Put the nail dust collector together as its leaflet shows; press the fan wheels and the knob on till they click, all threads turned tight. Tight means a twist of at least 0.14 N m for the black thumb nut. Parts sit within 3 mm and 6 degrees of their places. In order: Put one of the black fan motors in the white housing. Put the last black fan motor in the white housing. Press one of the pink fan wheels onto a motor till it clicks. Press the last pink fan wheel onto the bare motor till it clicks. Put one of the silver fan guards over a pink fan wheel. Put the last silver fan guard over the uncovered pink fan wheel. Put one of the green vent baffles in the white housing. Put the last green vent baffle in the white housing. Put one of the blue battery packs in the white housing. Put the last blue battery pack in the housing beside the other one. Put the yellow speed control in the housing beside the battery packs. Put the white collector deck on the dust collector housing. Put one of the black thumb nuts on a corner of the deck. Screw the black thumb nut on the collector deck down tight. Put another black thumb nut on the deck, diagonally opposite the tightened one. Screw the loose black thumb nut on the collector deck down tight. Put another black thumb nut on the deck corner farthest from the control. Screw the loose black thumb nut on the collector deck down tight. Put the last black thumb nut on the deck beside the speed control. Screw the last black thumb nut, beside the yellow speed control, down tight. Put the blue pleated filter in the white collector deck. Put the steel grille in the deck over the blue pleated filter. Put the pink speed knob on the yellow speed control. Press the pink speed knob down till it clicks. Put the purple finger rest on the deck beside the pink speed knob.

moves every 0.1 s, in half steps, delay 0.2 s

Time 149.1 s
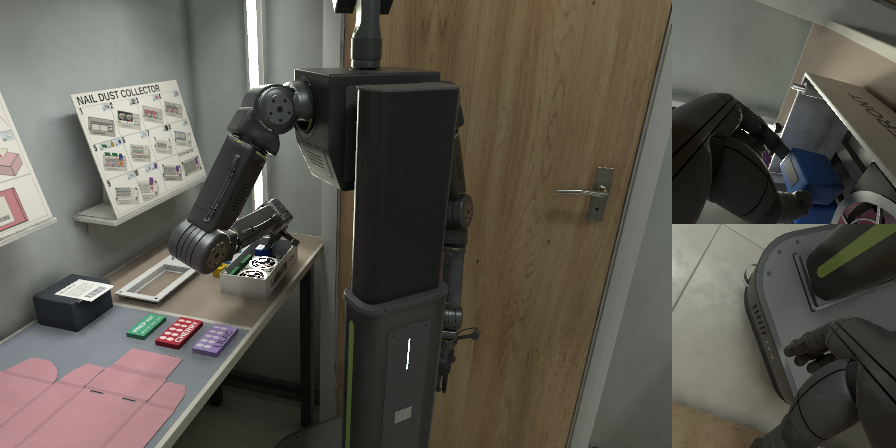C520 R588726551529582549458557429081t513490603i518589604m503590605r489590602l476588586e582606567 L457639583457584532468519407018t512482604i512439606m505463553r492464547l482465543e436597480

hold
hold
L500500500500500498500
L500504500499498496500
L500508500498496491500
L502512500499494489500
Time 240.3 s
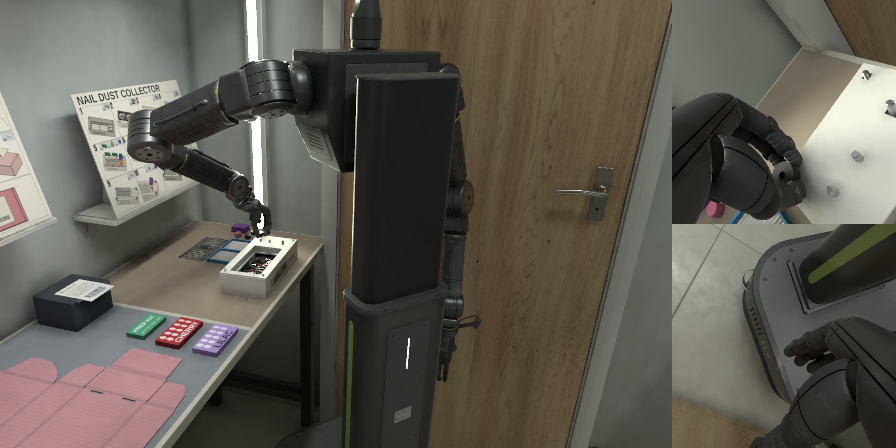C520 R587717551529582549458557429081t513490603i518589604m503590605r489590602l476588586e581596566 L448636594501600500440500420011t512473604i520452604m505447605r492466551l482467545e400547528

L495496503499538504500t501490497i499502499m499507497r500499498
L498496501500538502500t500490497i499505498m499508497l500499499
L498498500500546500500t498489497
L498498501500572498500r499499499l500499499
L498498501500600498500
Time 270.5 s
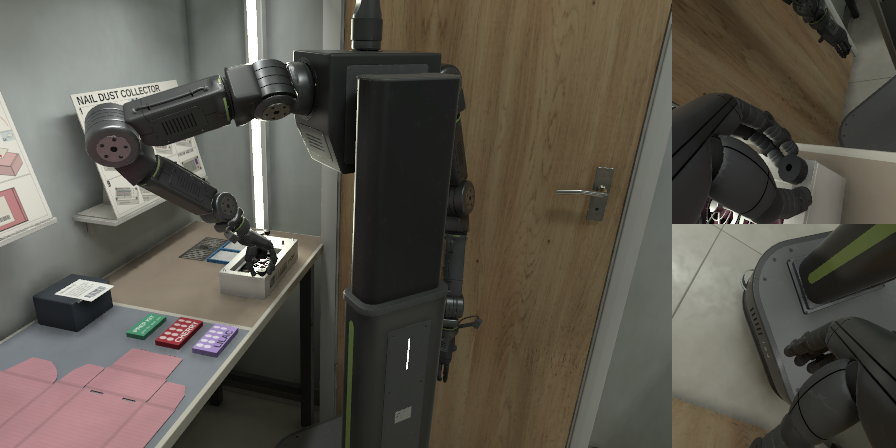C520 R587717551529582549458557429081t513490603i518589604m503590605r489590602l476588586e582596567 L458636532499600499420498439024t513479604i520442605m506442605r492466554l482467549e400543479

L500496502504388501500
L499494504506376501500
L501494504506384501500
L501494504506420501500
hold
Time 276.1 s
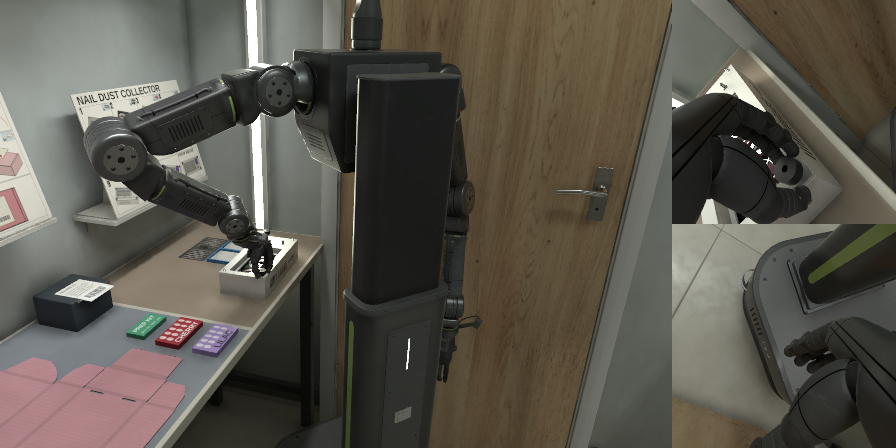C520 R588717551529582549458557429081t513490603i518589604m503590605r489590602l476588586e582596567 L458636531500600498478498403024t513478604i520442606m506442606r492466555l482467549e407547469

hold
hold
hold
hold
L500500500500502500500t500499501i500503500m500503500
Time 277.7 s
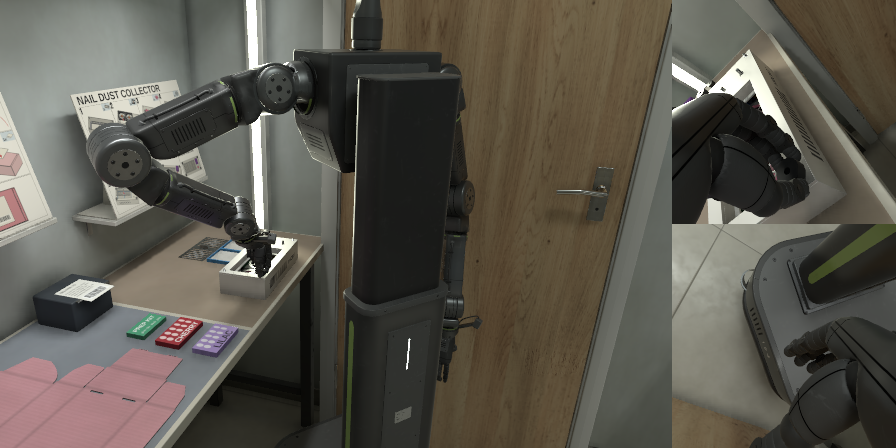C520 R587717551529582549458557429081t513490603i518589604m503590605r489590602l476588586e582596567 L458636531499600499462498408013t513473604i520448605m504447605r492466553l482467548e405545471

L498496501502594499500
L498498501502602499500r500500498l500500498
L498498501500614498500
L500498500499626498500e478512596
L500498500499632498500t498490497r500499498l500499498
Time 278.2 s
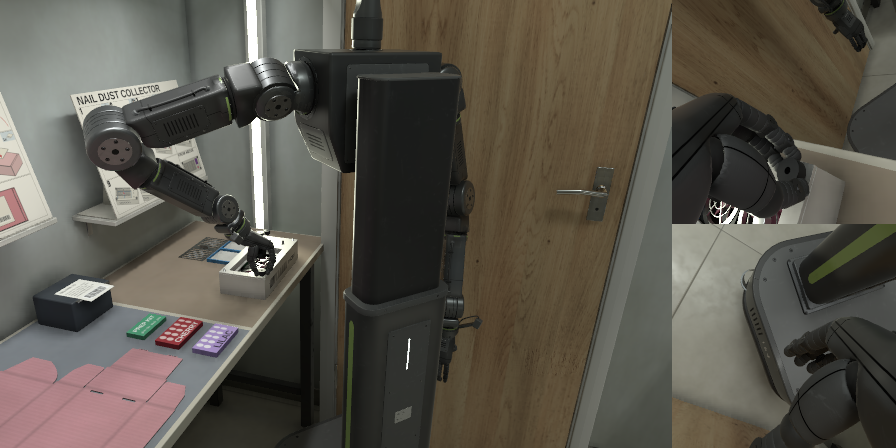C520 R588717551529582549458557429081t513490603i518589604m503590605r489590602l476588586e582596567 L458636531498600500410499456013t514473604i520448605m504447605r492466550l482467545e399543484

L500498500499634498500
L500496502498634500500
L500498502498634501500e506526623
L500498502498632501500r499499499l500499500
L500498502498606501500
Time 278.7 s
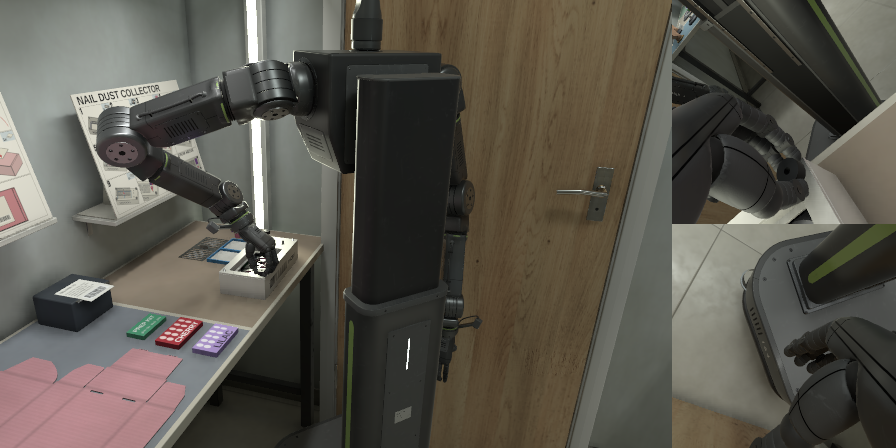C520 R587717551529582549458557429081t513490603i518589604m503590605r489590602l476588586e582596567 L458635531500600501411500545013t513473604i520448605m504447605r492465548l482466543e397548505

L500496502498566501500
hold
L500498500
hold
hold
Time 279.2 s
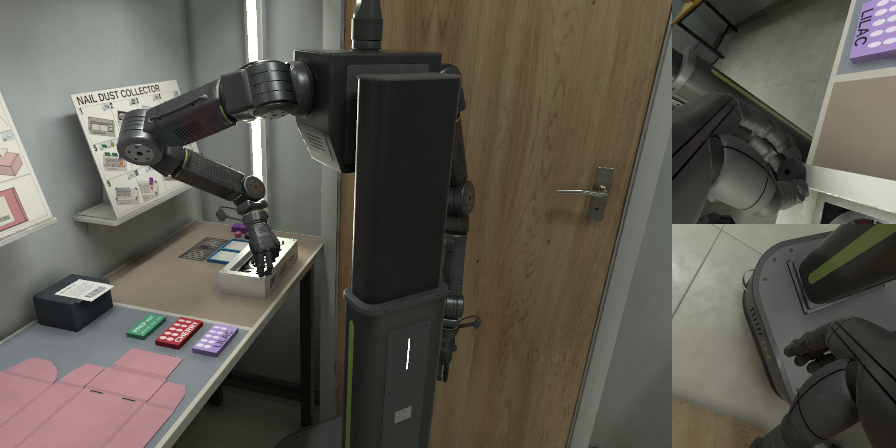C520 R588717551529582549458557429081t513490603i518589604m503590605r489590602l476588586e582596567 L458635531501600500449500586013t513473604i520448605m504447605r491464547l482465543e399550518

Lt499492498i499504499m500505498
L500498500500490500500t500498500i500501500m500502500
L500498500500454500500t500501500i500499500m500499500
L500498498500414500500t500501500i500499500m500499500
L500498498500384500500t500502499i500498499m500498499e483474395
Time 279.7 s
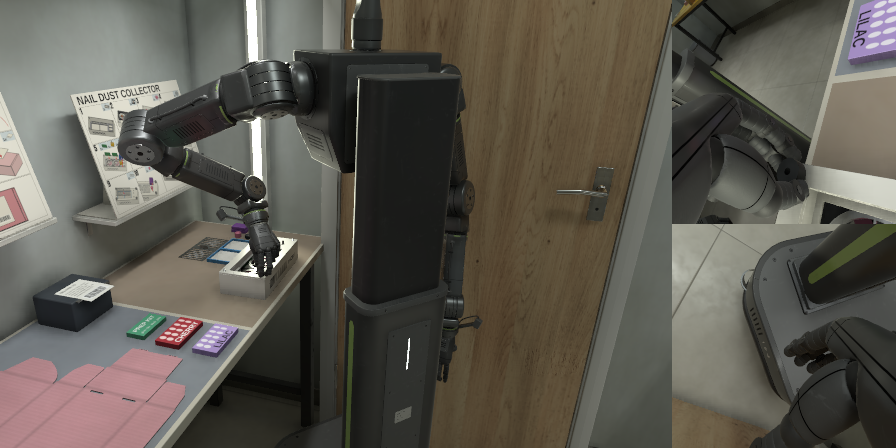C520 R588717551529582549458557429081t513490603i518589604m503590605r489590602l476588586e582596567 L458635532500600500443500582015t513474604i520447605m504446606r491464547l482465543e399550516

L500498498500370500500t500503500i500498500m500498500
L500498498500366500500t500503500i500498500
L500500498502366500500m500498500
L501500496502368500500i500499500r500500503l500502502
L501498496502370500500t500501500i500499500
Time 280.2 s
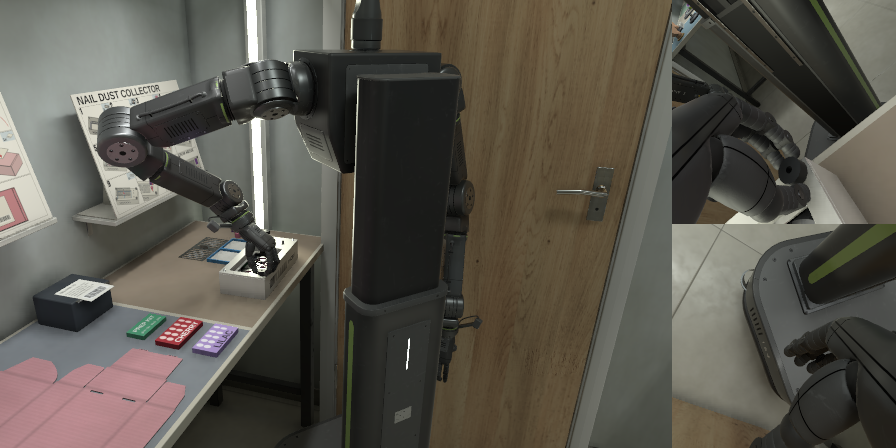C520 R587717551529582549458557429081t513490603i518589604m503590605r489590602l476588586e582596567 L458635532499600499400499508021t513477604i520444605m504443606r491464547l482465543e397545494

L503496497502382499500l500501502e523488409
L505496497503396497500r500500502
L507496498503406497500l500500502
L505498497502406499500m501500500r500500502l501501503
L504498499502400500500l501501503
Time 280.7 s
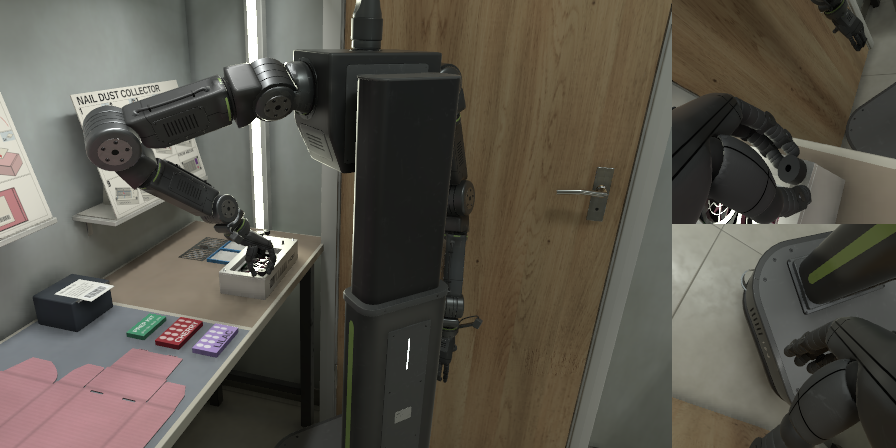C520 R588717551529582549458557429081t513490603i518589604m503590605r489590602l476588586e582596567 L458636531499600499427498432023t513478604i520443605m504442605r491465551l482466546e401543477

L501498502504390501500t500501500r500500502l501500503
L501496504504378501500
L501496504506390501500r500500501
L501496502506424501500i500499500r500501501l500500501
hold
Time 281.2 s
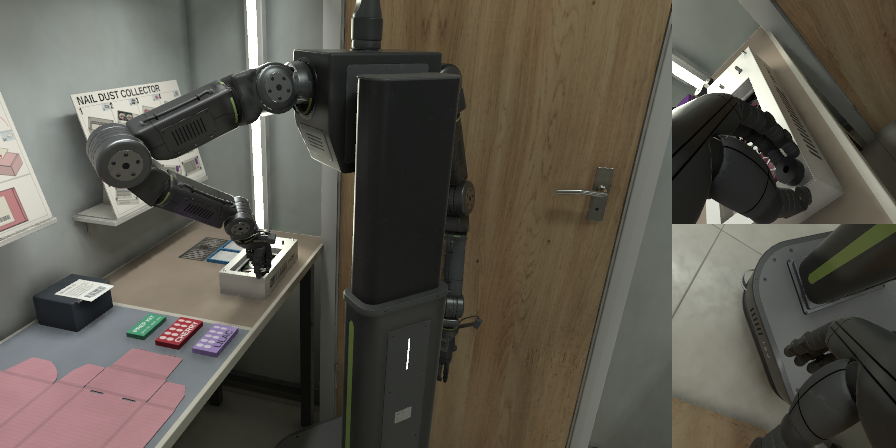C520 R588717551529582549458557429081t513490603i518589604m503590605r489590602l476588586e582596567 L458636531501600498494498400024t513479604i520443605m505442605r491465553l482467549e409550466

L500498502
Lr500501501
hold
Lt500499500i500502500m500502500
L502500500500502502500t500496500i500505500m500505500
L502500500498504501500m500505500
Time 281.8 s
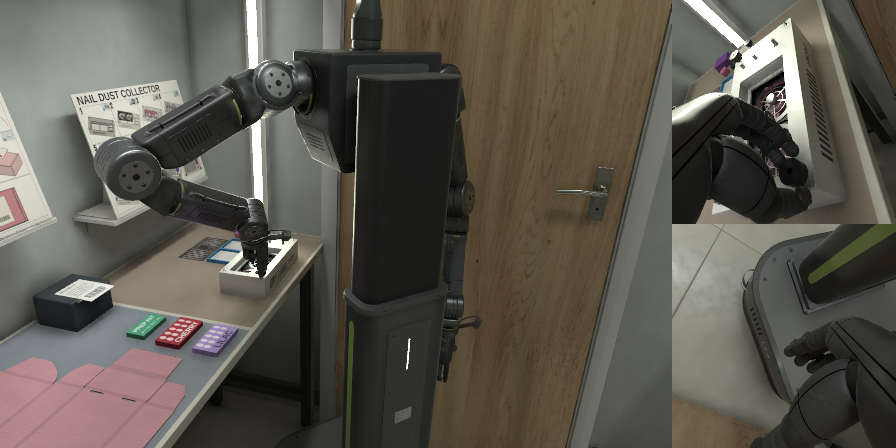C520 R588717551529582549458557429081t513490603i518589604m503590605r489590602l476588586e582596567 L458635531500600500511500401024t513479604i520442605m505442605r492466555l482467550e412553464

L502500500498506500500t500496500i499505500m500505500
L500500500500508500500t500497500i499505500m500505500
L500500498500508500500t501500500i499501500m500501500
L500500498500512500500t501495499i500503499m500503499l500500499
L500500498500544500500t501489497i499505498m499505497r500500498l500500498
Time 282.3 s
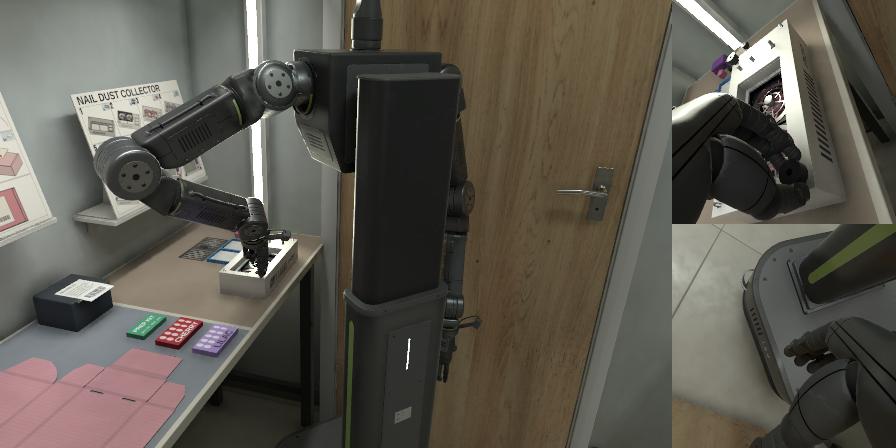C520 R588717551529582549458557429081t513490603i518589604m503590605r489590602l476588586e582596567 L458635531500600500507500400015t513476604i520447606m506448606r492466555l482467550e411552465

L500500498500580500500t500487496i499507497m499506496
L500500498498604500500t500489497m500506497r500500498l501500498
L500500498498608500500t500489497i499508498m500507498r500500498l501499498
L500498500500604498500m500508498r500500498
L498498500503598497500m500509497r500500498l500500498
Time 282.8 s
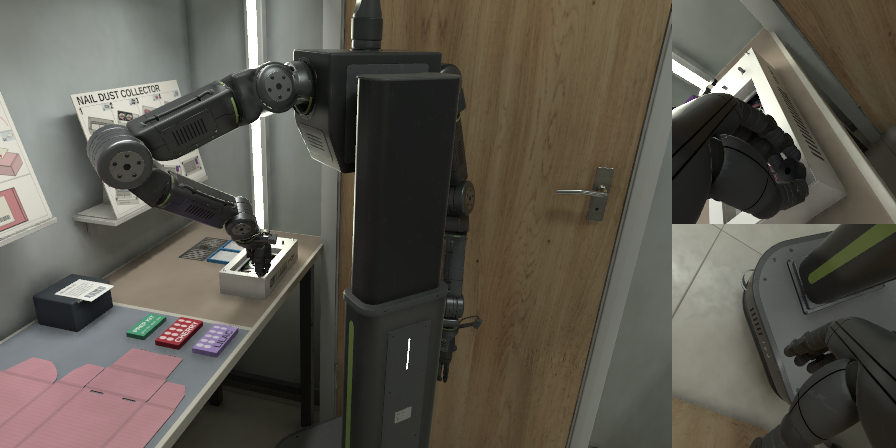C520 R587717551529582549458557429081t513490603i518589604m503590605r489590602l476588586e582596567 L458636531499600499463498407013t513473604i520447605m505448605r492466553l482467548e405546470

L498498501502594499500
L496500501500600498500r500500498l500500498
L498500500500612500500
L500498500499624498500
L500498500499632498500m500508497r500499498l500499498e487528594
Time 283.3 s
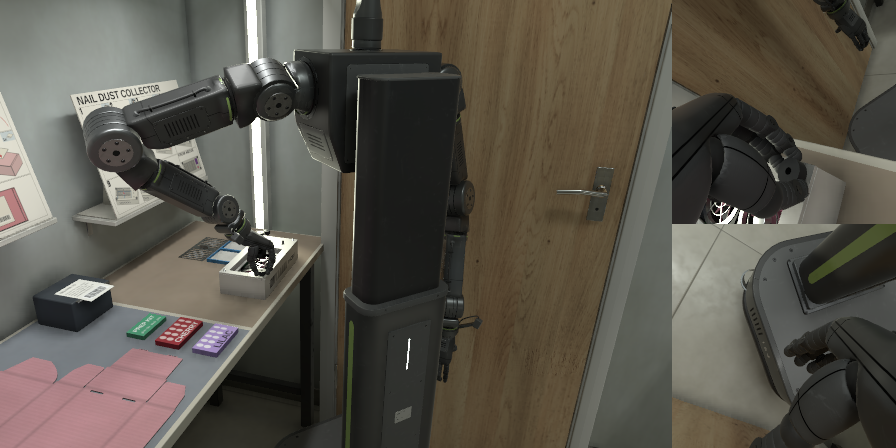C520 R588717551529582549458557429081t513490603i518589604m503590605r489590602l476588586e582596567 L458635531498600500411498454012t513473604i520448606m505448605r492466550l482466545e399543482

L500498500499634498500
L500498500499634498500
L500498500498634500500e506534617
L500498500498634501500t499489497r500499499
L498500501498612501500
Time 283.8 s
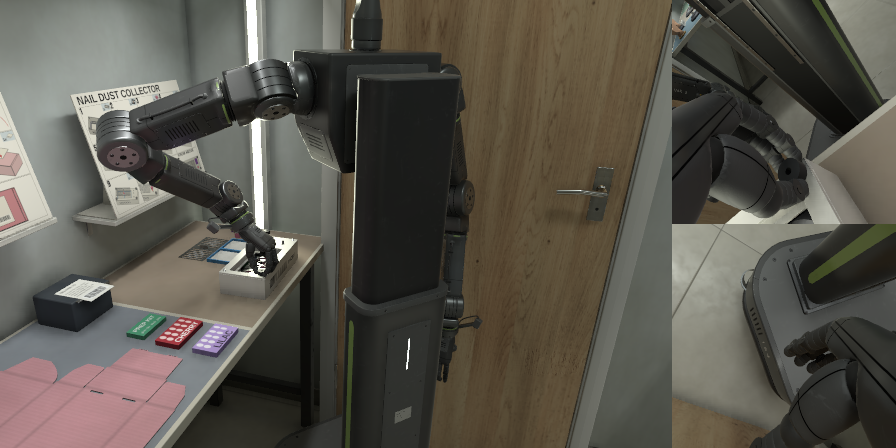C520 R587717551529582549458557429081t513490603i518589604m503590605r489590602l476588586e582596567 L458635531500600501410500543012t513473604i520448606m505448605r492465548l482465543e398550502

L498498501498570501500
hold
L498500500500510502500
hold
hold
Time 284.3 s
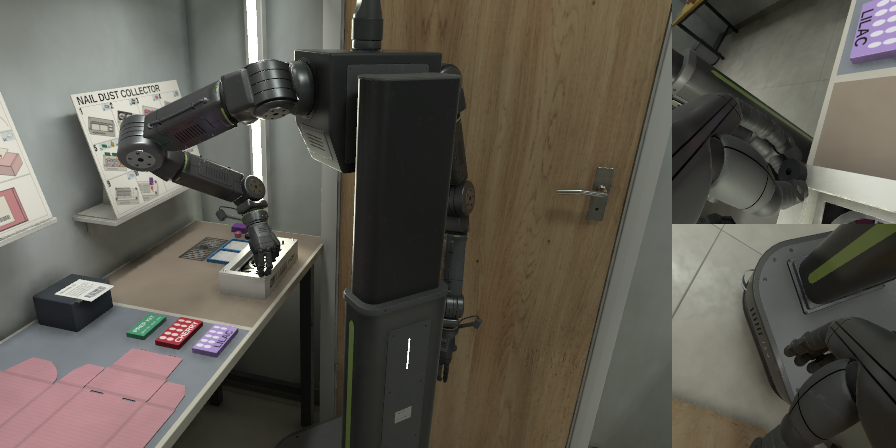C520 R588717551529582549458557429081t513490603i518589604m503590605r489590602l476588586e582596567 L458635531501600500449500586012t512474604i520449606m505448606r492465547l482465543e400553515

L500500500500498502500t501491497i499505498m500506497r500499500
L500500500500488502500t500497499i500502499m500502499r500499500
L500500500500454500500t500501500i500499500m500499500r500501500
L500500498502414500500t500501500i500499500m500499500r500501500
L500498498502384500500t500502500i499498500m500499500
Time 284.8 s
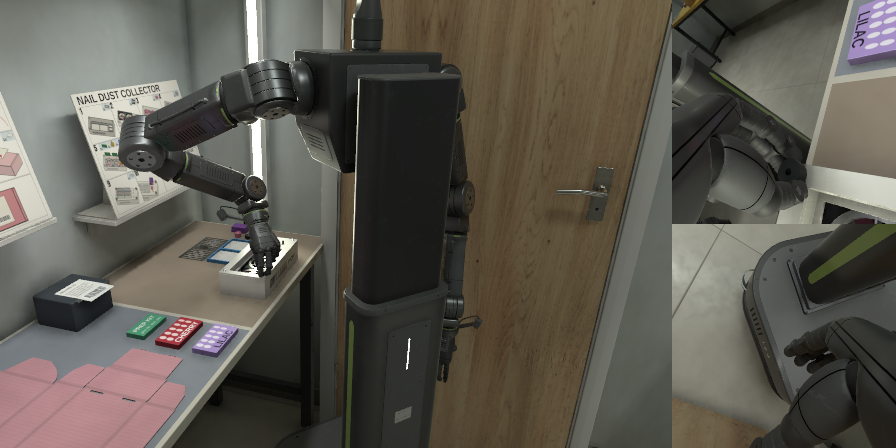C520 R588717551529582549458557429081t513490603i518589604m503590605r489590602l476588586e582596567 L458635532500600500446500584014t512474604i521448605m505447606r492464547l482465543e399553513

L500498498500370500500t500503500i499498500m500498500e490464392
L500498498500366500500t501505500i499495500m500495500r500500501l500500501
L499500498500366500500i500496500m500496500r500502502l501502502
L500500498502368500500t501502500i500498500r500501505l500501504
L500498498502370500500m500500499l500501503
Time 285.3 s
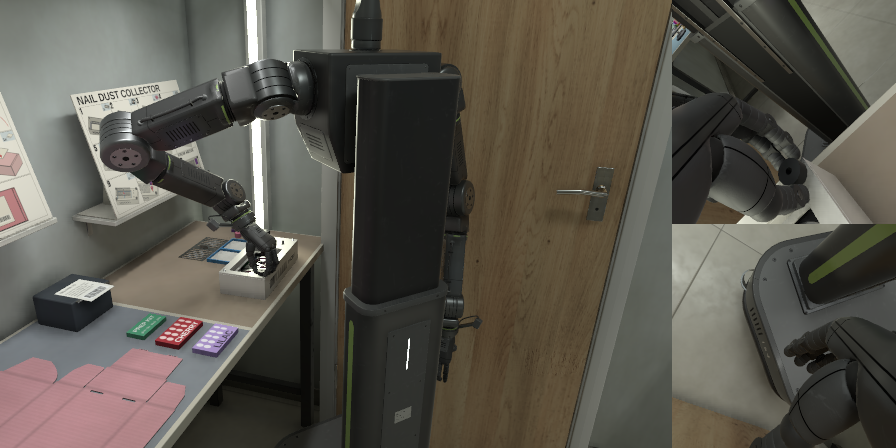C520 R587717551529582549458557429081t513490603i518589604m503590605r489590602l476588586e582596567 L458635531499600500402499517023t512479604i520443606m505443606r492465548l482465543e398546492

L505496497502382499500t500499500r500500503e520484419
L506496500503394497500r500500502l500500501
L507496498503402497500l500500501
L504496499502402499500r500500502l500500501
L502496499502398500500r500500502l501500503
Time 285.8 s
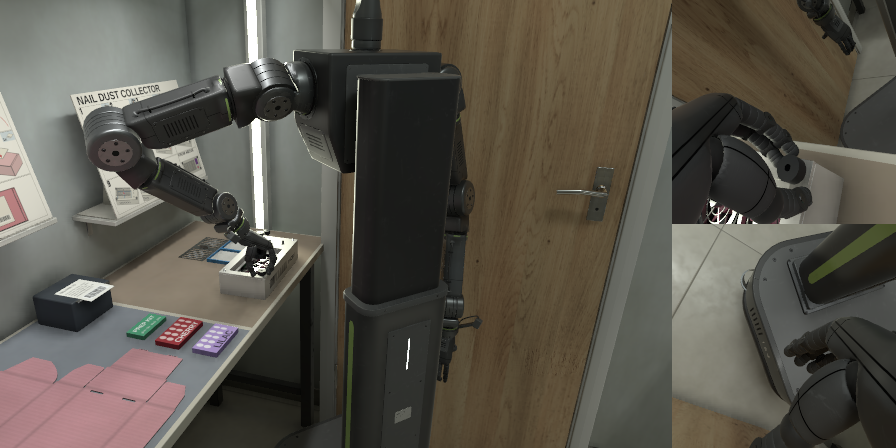C520 R588717551529582549458557429081t513490603i518589604m503590605r489590602l476588586e582596567 L458636531499600499423498436024t513479604i520442606m505442605r492466553l482467547e402544476

L501496502504388501500
L503496505506378501500e558552440
L500496506506392501500
L499496504506428501500
hold
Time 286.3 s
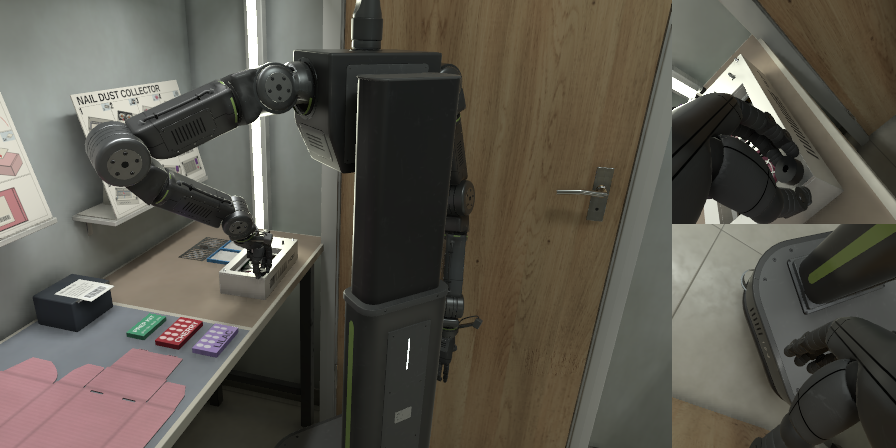C520 R588717551529582549458557429081t513490603i518589604m503590605r489590602l476588586e582596567 L458636531501600498488498401024t513479604i520442606m505442605r492466555l483467550e411551464

L500500502501488502500
hold
L502500500
hold
Lt500498500i500504500m500502500
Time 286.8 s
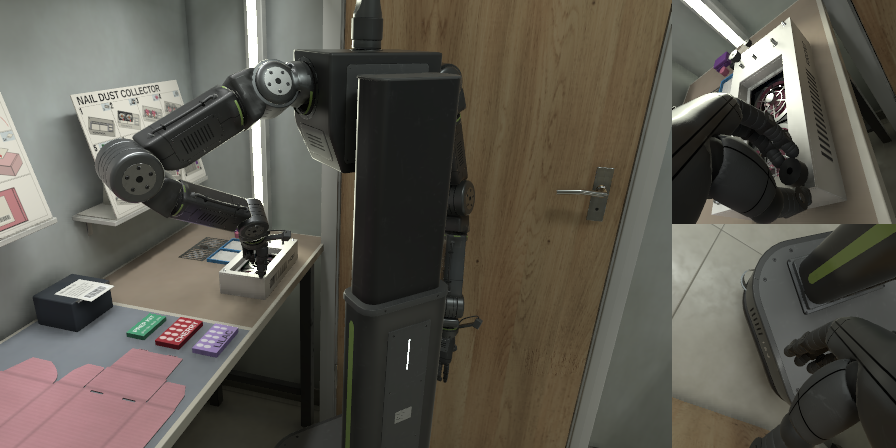C520 R588717551529582549458557429081t513490603i518589604m503590605r489590602l476588586e582596567 L458635531500600500511500401024t513479604i520442606m505442605r492466555l483467550e414553462

L500500500500502500500t500495500i500506500m500504500
L500500500500504500500i500506500m500504500
L500500500500506500500t500496500i500506499m500504500
L502500500500508500500t500501500i500501499m500504500
L502500499500508500500m500504500
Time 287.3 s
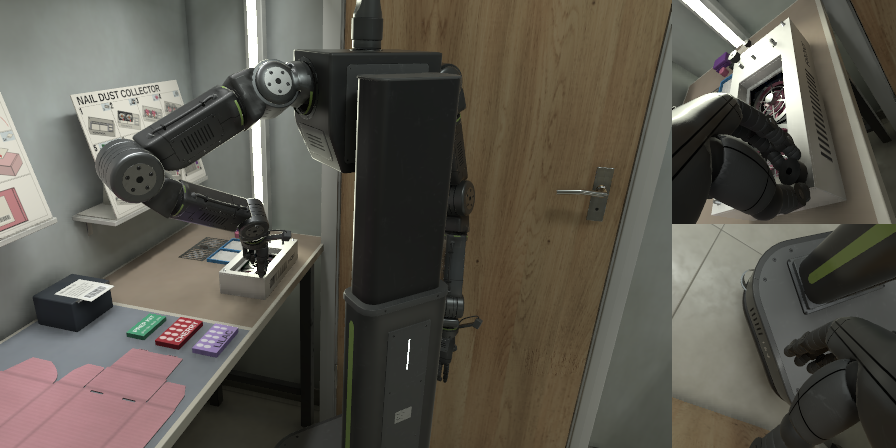C520 R588717551529582549458557429081t513490603i518589604m503590605r489590602l476588586e582596567 L458635531500600500509500400017t513476605i520447606m505446605r492466555l483467550e413553462

L500500498500514500500t500499500i499502500m501500500
L500500498500548500500t501493498i499505499m500502499l500500499
L500500498500584500500t501488497i499508498m500504498r500500498l500500498
L500500498498606500500t501486496i499509497m500506497
L500500498498608500500r500500497l500500498
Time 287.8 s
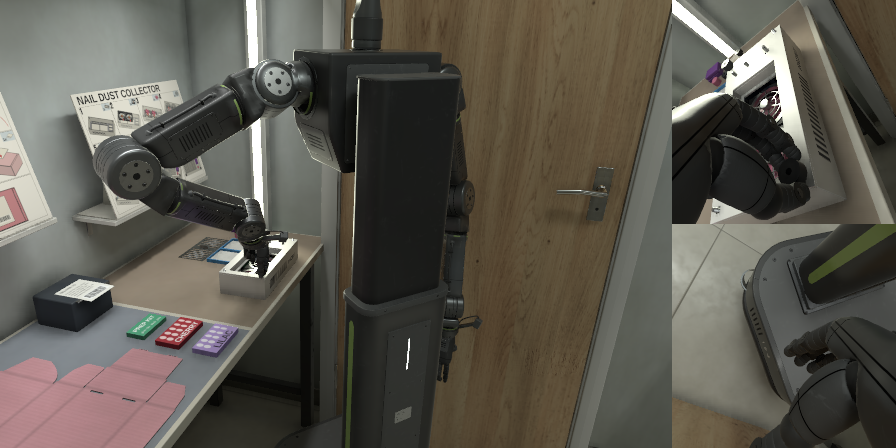C520 R588717551529582549458557429081t513490603i518589604m503590605r489590602l476588586e582596567 L458635531500600500492500400015t513474604i520447606m505447605r492466555l482467550e410549465

L500498500500602498500l500500498
L498498501502596499500m500507498r500500498
L498498501502592499500r500500498l500500498
L498498500500598500500t503488496r500500498
L500498500500610498500
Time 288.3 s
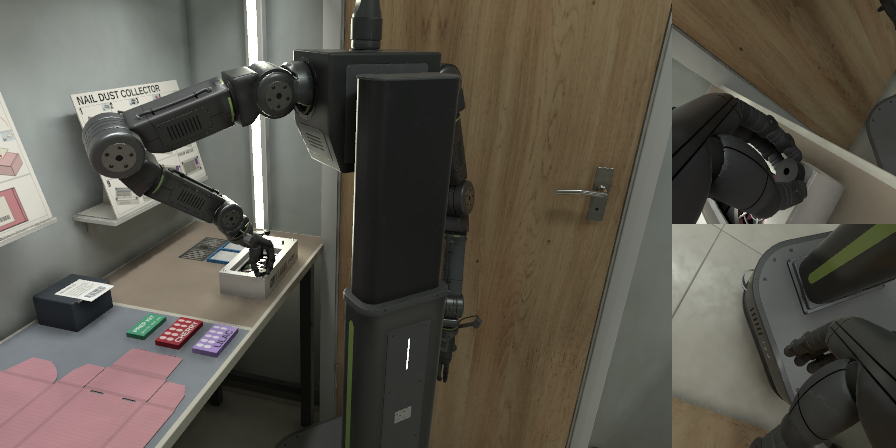C520 R587717551529582549458557429081t513490603i518589604m503590605r489590602l476588586e582596567 L458636531499600499427499432013t512473604i521448605m505447605r492466551l482467547e402544476

L500498500499624498500t501489496r500500498l500499498
L502498500499630496500
L502498500499634498500
L502498499498634500500t500489497r499499499l500499499e498540605
L500498500498634500500
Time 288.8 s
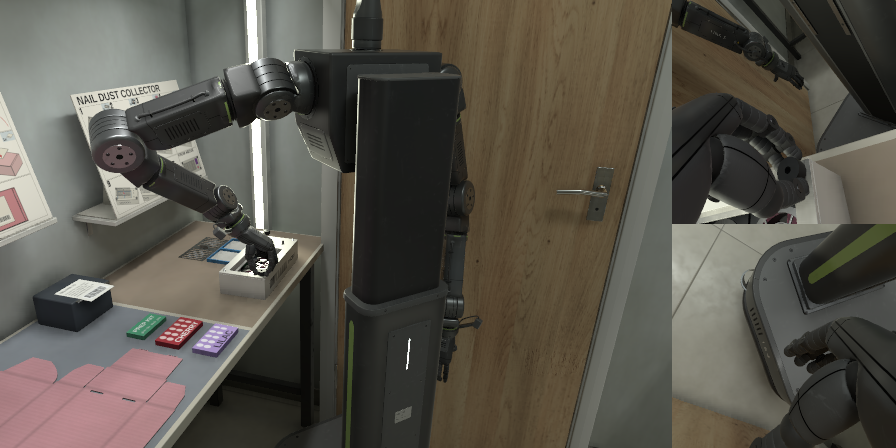C520 R588717551529582549458557429081t513490603i518589604m503590605r489590602l476588586e582596567 L458636531499600501400499507012t514473604i521448605m505448605r492467549l482466544e398548491

L500498500498634501500e509532620
L500498500498610501500e512518610
L500498500500570502500t500488496m500505498r500499499l500500499
hold
L500498500500512502500
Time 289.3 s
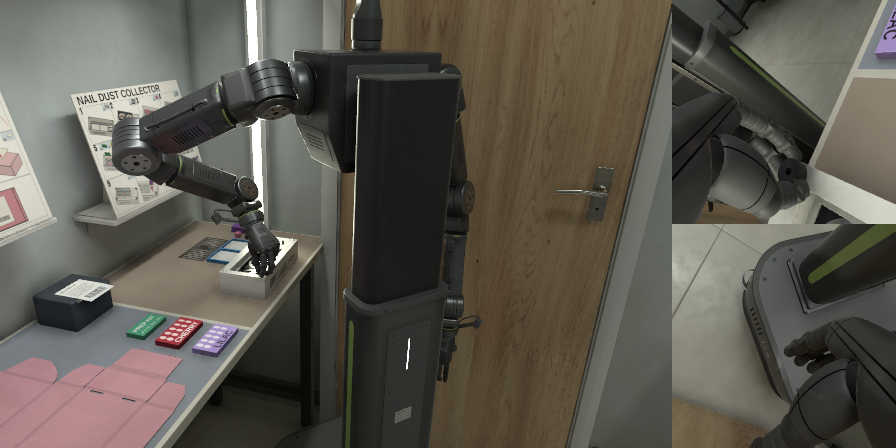C520 R588717551529582549458557429081t513490603i518589604m503590605r489590602l476588586e582596567 L458636531501600501443500582013t513474604i521448605m505448605r491466548l482465543e400553512

hold
hold
L500498498500498500500t500491497i499506498m500504498r500499500
L500498498500488500500t500497499i499502499m500502499
L500498498500452500500t500501500i500499500m500499500r500501500
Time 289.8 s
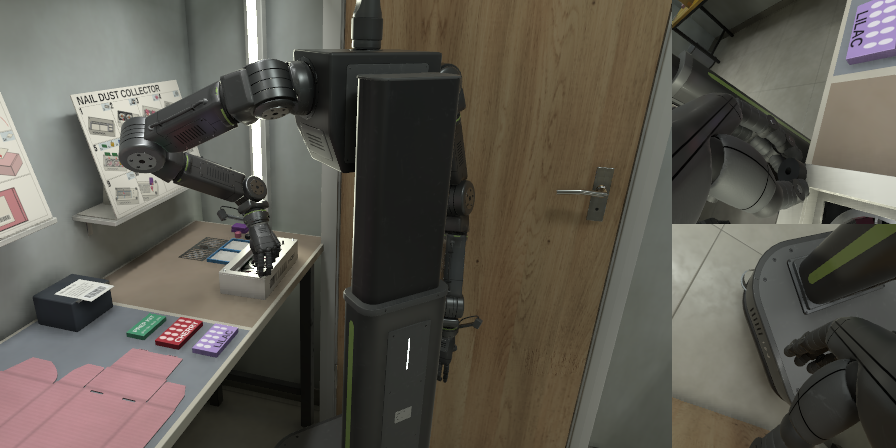C520 R588717551529582549458557429081t513490603i518589604m503590605r489590602l476588586e582596567 L458636532500600500450500587012t513473604i521448605m505448605r492465547l481465543e400554514

L500498498500414500500t500501500i500499500m500499500r500501500
L499498496500384500500t500502500i500499500m500498500
L499498498500372500500t501502500i500498500m500498500
L499498498500366500500t501503500i500497500m500497500
L500498498502364500500t500502500
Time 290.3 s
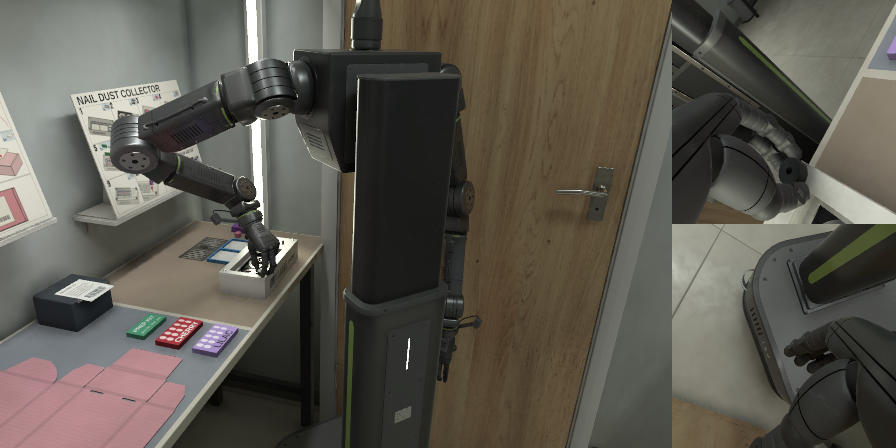C520 R587717551529582549458557429081t513490603i518589604m503590605r489590602l476588586e582596567 L458635531500600500415500553017t513476604i521446605m505446605r492465547l481465542e398550500

L500500498502364500500i500497500m500498500r500500501l500500501
L500500498502368500500i499498500r500499504l501502502
L503498497502380499500i499499500r500500504l500501503
L507494498503392497500r500501503l501502503
L507494498503402497500t500501500r500500502l501502503
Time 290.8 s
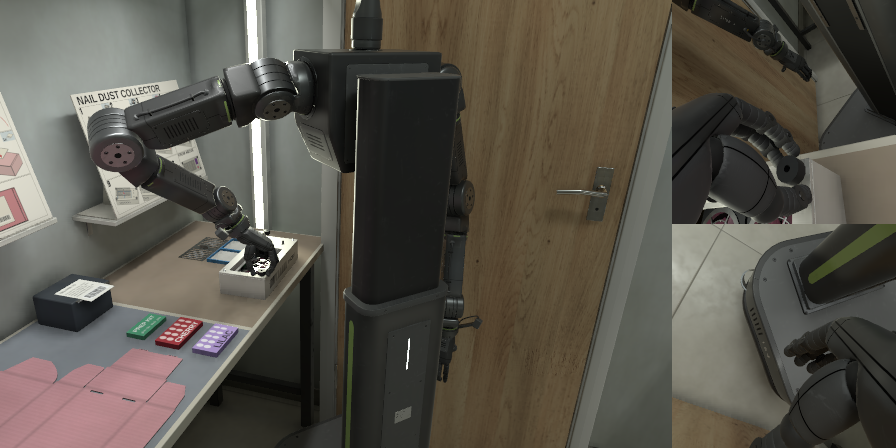C520 R587717551529582549458557429081t513490603i518589604m503590605r489590602l476588586e582596567 L457636531498600499408497461023t513478604i520442606m505442605r492465549l482466544e400544481

L506496500503402497500r500500502l501501502
L504496501504396499500r500500502e544526433
L503496503504388501500l500500501
L501496504504376501500r500500502l500500501
L499496504506396501500l500500501
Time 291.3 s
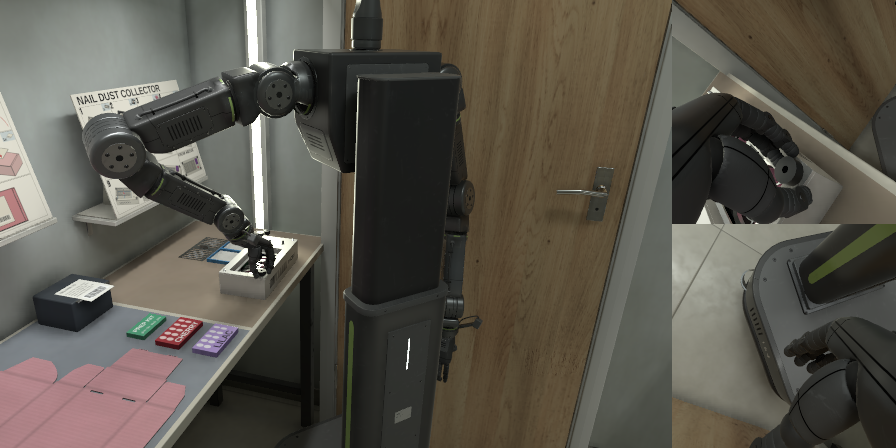C520 R587717551529582549458557429081t513490603i518589604m503590605r489590602l476588586e582596567 L458636530500600498457498410024t513479604i520442606m505442605r492466553l482468547e407547468

L500496502503432503500l500500501
Lr500501501l500500501
Ll500500501
hold
hold
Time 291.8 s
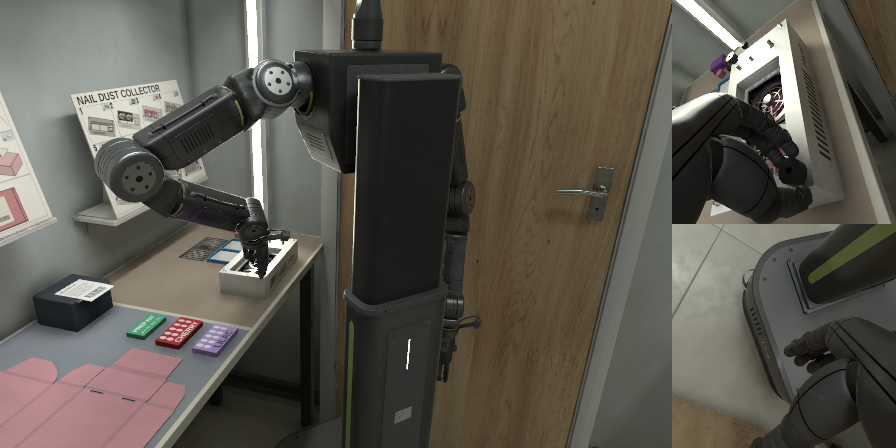C520 R588717551529582549458557429081t513490603i518589604m503590605r489590602l476588586e582596567 L458635531500600499510499401024t513479604i520442606m505442605r492466555l482468549e414553462

L500500500502502500500t500498500i500504500m500504500
L500500500502504500500t500496500i500506500m500505500
L500502500500506500500i500506500m500505500
L500500500500508500500t499496500i500506500m500505500
L500500500500508500500t499497500i500501499m500501499
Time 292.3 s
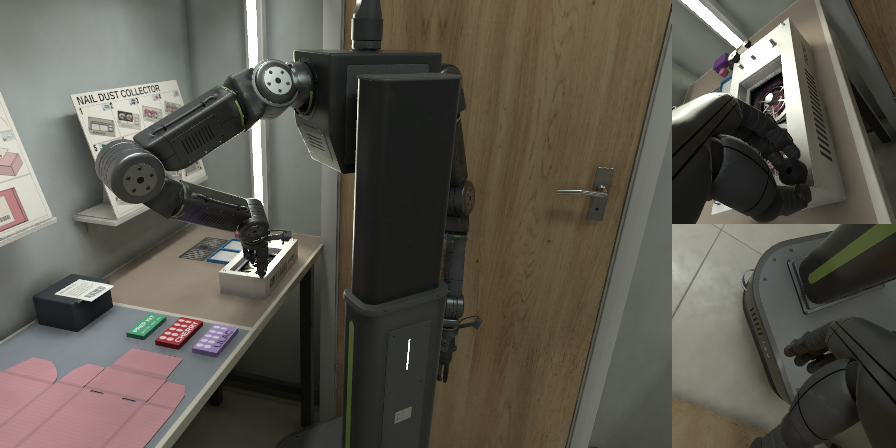C520 R588717551529582549458557429081t513490603i518589604m503590605r489590602l476588586e582596567 L458635531500600500509500400017t513476604i520446606m505446606r492466555l482468549e414553462

L502500500500514500500t500498500i499503499m500502499
L502502500500548500500t500493498i499505498m500504498r500500499l500499499
L500500500500584500500t501489497i499508498m500506498r500500497l501499498
L499500498498604500500t501488496i499508498m500506498
L499500498498608500500t502487496i499508498m500507498l501500498
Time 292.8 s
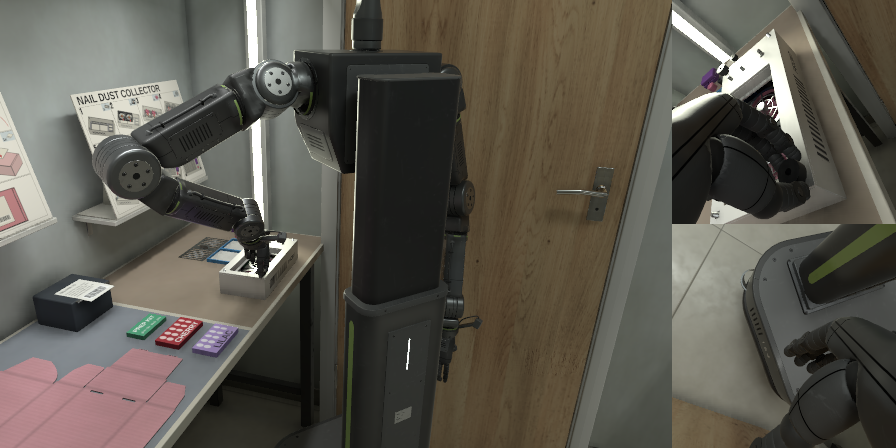C520 R588717551529582549458557429081t513490603i518589604m503590605r489590602l476588586e582596567 L458636531500600500485500401014t513475604i520448605m505448605r492466554l482467548e410550464

L498498500500602498500t501488496m500508497r500500498l500500498
L498498501502596499500r500500498
L498498501502592499500r500500498l500500498
L496500499500598498500
L498500500499612498500r500500498l500499498
